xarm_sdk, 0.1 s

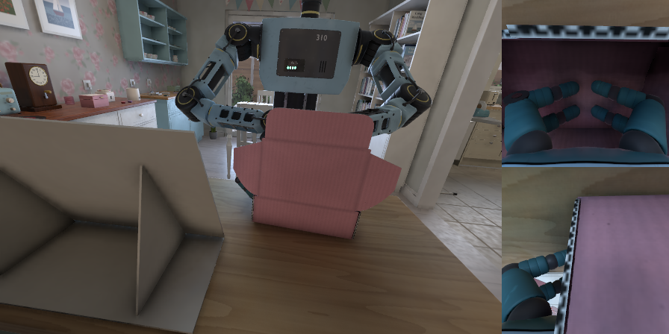R 456 -128 15, 54 -14 -83, 19 98 -4, 21, tips 19 -19 108, 19 18 106, -19 19 108, -19 -19 107. L 467 14 -4, -1 0 -100, 15 99 0, 13, tips 21 14 109, 19 -15 109, -19 -15 109, -19 16 109. Base. Camera 958 -128 323, -92 -4 -38, -7 100 5
right.set_servo_cartesian([455.7, -128.4, 15.4, -177.1, 33.7, 170.9])
right.set_gripper_position(162)
right.move_thumb(18.6, -19.3, 107.6)
right.move_index(18.6, 18.2, 106.3)
right.move_middle(-18.6, 18.8, 107.9)
right.move_ring(-18.6, -18.7, 107.2)
left.set_servo_cartesian([467.4, 14.0, -4.2, 179.9, -0.3, 171.3])
left.set_gripper_position(98)
left.move_thumb(20.5, 14.2, 108.7)
left.move_index(18.6, -14.9, 109.3)
left.move_middle(-18.6, -14.8, 109.1)
left.move_ring(-18.6, 15.6, 109.1)
base.move(0.0, 0.0, 0.0)

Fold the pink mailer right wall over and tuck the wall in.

right.set_servo_cartesian([458.3, -129.9, 7.3, -176.8, 36.0, 171.1])
right.set_gripper_position(189)
right.move_thumb(18.6, -21.3, 108.6)
right.move_index(18.6, 19.8, 107.9)
right.move_middle(-18.6, 21.1, 108.4)
right.move_ring(-18.6, -20.7, 108.0)
left.set_servo_cartesian([467.4, 15.6, -13.3, 180.0, 0.0, 171.2])
left.set_gripper_position(155)
left.move_thumb(18.5, 21.2, 113.7)
left.move_index(18.6, -15.6, 110.0)
left.move_middle(-18.6, -15.8, 109.1)
left.move_ring(-18.6, 15.9, 109.4)
base.move(0.0, -0.1, 0.0)
